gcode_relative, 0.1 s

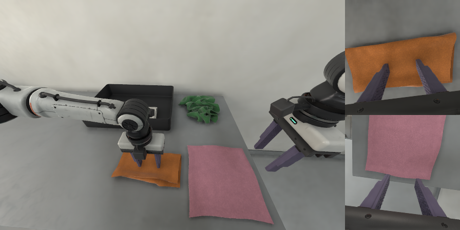R 348 -254 148, 0 0 -100, 100 4 0, 59. L 343 118 29, 0 0 -100, 4 -100 0, 63. Base. Head 6 43. Camera 152 8 474, 73 7 -68, 10 -100 0

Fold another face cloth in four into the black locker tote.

T2 G91 G1 X0.1 Y0.0 Z-2.7
